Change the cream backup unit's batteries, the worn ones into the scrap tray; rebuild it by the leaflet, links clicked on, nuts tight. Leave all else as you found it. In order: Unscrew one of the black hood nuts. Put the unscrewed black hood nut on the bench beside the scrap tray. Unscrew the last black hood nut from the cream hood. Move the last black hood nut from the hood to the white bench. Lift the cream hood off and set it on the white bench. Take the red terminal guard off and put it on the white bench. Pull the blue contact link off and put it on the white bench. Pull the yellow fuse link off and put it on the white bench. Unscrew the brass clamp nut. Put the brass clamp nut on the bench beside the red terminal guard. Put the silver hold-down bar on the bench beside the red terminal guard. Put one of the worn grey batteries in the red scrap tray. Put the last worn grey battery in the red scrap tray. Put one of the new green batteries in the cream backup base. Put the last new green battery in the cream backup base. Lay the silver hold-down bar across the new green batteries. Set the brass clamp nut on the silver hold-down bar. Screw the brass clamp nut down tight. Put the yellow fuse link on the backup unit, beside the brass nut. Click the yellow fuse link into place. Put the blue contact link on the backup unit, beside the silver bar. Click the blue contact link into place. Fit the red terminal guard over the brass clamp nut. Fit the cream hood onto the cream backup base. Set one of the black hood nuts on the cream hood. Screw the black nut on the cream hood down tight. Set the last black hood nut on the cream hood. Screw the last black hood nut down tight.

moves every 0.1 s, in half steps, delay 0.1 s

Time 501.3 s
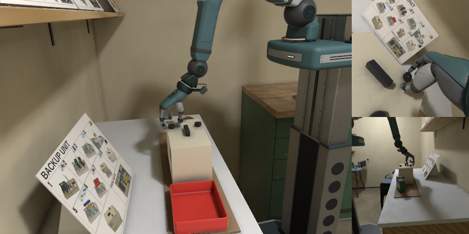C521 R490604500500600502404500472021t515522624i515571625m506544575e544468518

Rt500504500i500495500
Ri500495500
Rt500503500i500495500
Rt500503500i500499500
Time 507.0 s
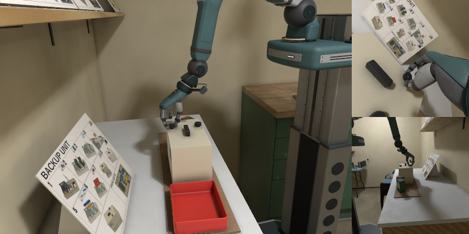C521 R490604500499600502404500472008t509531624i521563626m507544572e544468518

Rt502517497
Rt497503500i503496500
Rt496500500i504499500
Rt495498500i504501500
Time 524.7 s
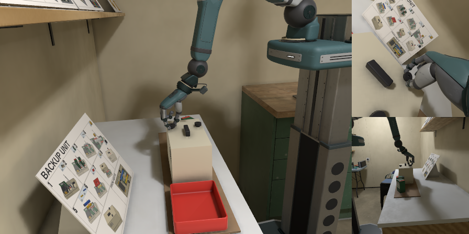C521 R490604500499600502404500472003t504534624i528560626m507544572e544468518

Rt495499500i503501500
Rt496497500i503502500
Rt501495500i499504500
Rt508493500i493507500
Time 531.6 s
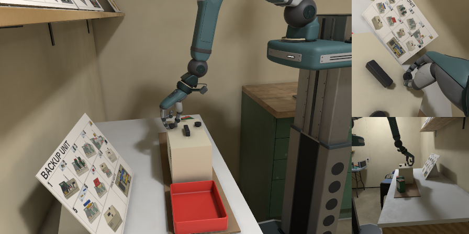C521 R490604500499600502404500472007t509531624i520563625m507544569e544468518

Rt500518497
Ri500484495
Rt497503500i503497500
Rt496500500i504500500
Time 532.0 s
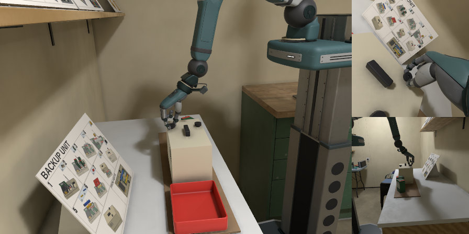C521 R490604500499600502404500472001t503535624i527559626m507544569e544468518

Rt496499500i504502500
Rt499497500i501504500
Rt505494500i495506500
Rt511492500i489508500
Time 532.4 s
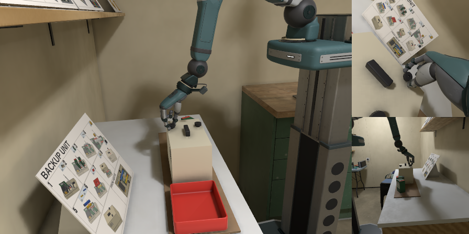C521 R490604500500600502404500472005t499533625i530562626m507544569e544468518

Rt514493500i487506500
Rt510498499i490501499
Rt506506498i496493498
Rt503514497i500486497
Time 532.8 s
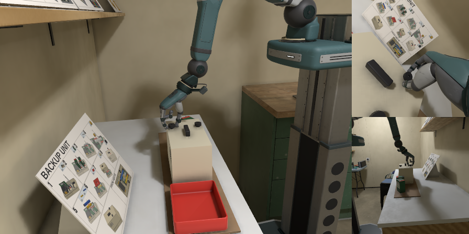C521 R490604500500600502404500472013t514527624i516568625m507544569e544468518

Rt502516497i502485497
Rt498514497i502486497
hold
Rt498515496i503485495
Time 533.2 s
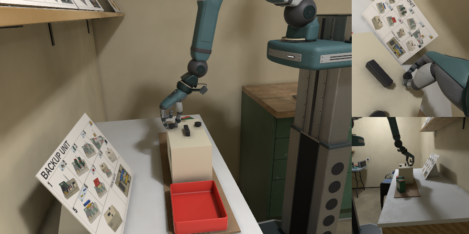C521 R490604500499600502404500472009t513530624i516564626m507544569e544468518

Rt498516496i504485495
Rt498517496i504485495
Rt499517497i503484496
Rt500518497
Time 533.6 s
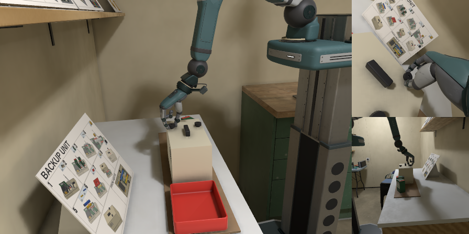C521 R490604500499600502404500472007t508532624i522563625m507544569e544468518

Ri500484495
Rt503517497
Rt496502500i504498500
Rt495499500i505501500
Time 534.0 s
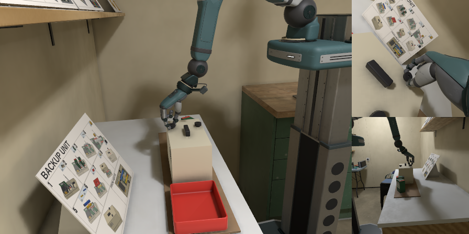C521 R490604500499600502404500472002t503535625i527560626m507544569e544468518

Rt497498500i503502500
Rt502495500i497505500
Rt509492500i491507500
Rt513492500i487507500
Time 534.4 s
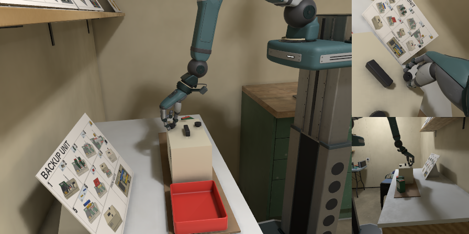C521 R490604500500600502404500472007t501532625i528563626m507544569e544468518

Rt512496499i489503499
Rt507503499i494496499
Rt504511498i499489498
Rt502516497i501485497
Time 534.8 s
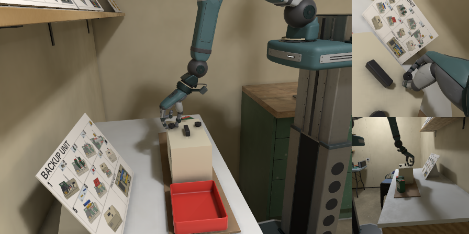C521 R490604500500600502404500472011t514529624i516566625m507544569e544468518

Rt499515496i502485496
Rt498514496
Rt498515496i503486496
Rt498515496i503485495
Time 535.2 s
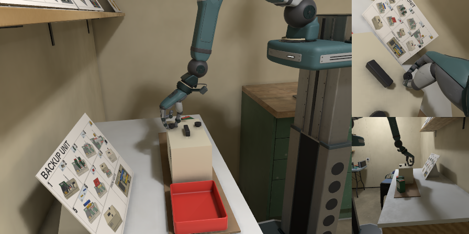C521 R490604500499600502404500472009t512530624i516564625m507544569e544468517

Rt498516496i504485495
Rt499517497i504484496
Rt500518497
Rt501518497i500484495
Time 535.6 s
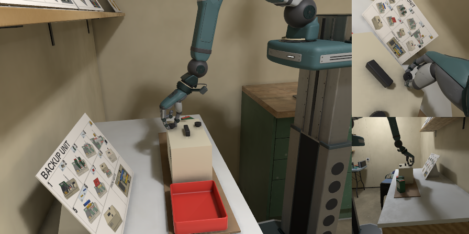C521 R490604500499600502404500472006t507532625i523562626m507544569e544468518

Ri499484495
Rt496503499i503497499
Rt495500500i504500500
Rt496498500i503502500
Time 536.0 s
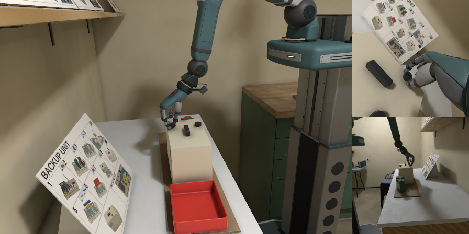C521 R490604500499600502404500472002t501535624i529560626m507544569e544468518

Rt500496500i500504500
Rt507493500i494507500
Rt512492500i488507500
Rt513494500i487505500
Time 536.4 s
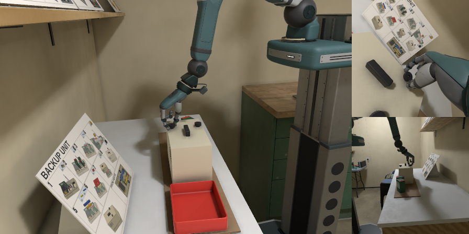C521 R490604500500600502404500472010t503530625i526565626m507544569e544468518

Rt509500499i491499499
Rt505508498i497491498
Rt503515497i501485497
Rt499515497i502485497
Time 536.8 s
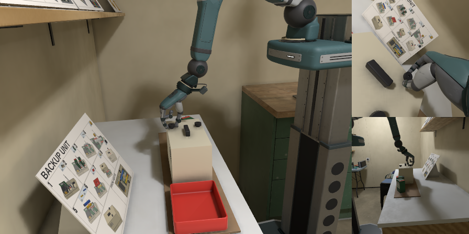C521 R490604500500600502404500472010t514529624i515565625m507544569e544468518

hold
Rt499515497i503486496
Rt499515496i504485495
Rt498516496i504485495
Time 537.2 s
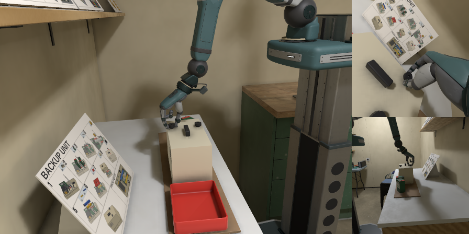C521 R490604500499600502404500472009t512530625i517564626m507544569e544468518

Rt498517496i503484495
Rt499518497i502484496
Ri501484495
Rt502518497i500484495
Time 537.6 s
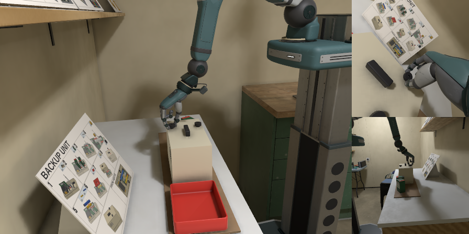C521 R490604500499600502404500472006t506533625i524562626m507544569e544468518

Rt496504499i503496499
Rt496501500i504498500
Rt495499500i504500500
Rt499498500i502502500
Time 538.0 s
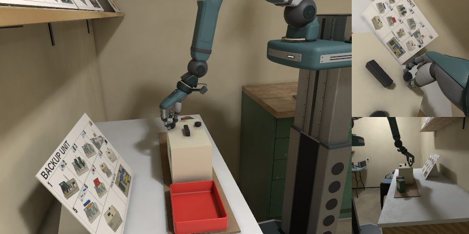C521 R490604500499600502404500472003t500535625i529560626m507544569e544468518

Rt504495500i496506500
Rt510492500i490508500
Rt514493500i487506500
Rt511497499i490502499
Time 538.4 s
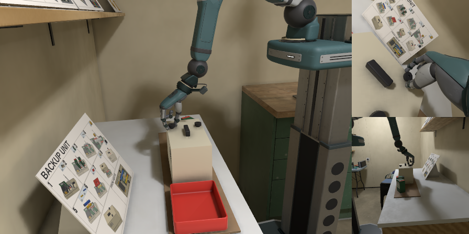C521 R490604500500600502404500472012t506529625i523567626m507544569e544468518

Rt507505499i495494499
Rt503512497i499487497
Rt502516497i501485497
Rt498514496i502485496
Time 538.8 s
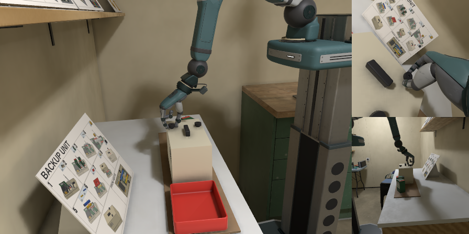C521 R490604500500600502404500472010t514530624i515565625m507544569e544468518

Rt498514496i503486496
Rt498515496
Rt498515496i504485495
Rt498516496i504485495
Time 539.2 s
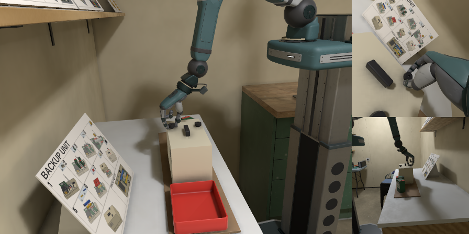C521 R490604500499600502404500472009t512531624i517564625m507544569e544468517

Rt499517497i504484496
Rt500518497i502484496
Rt501518497i500484495
Ri498484495
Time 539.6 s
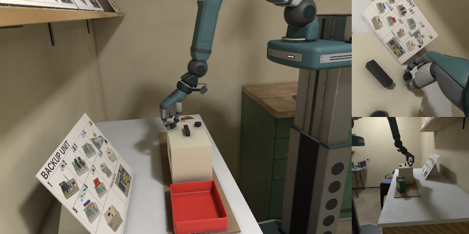C521 R490604500499600502404500472004t505533625i525561626m507544569e544468518

Rt496502500i502498500
Rt495499500i504501500
Rt496498500i503502500
Rt501496500i499504500
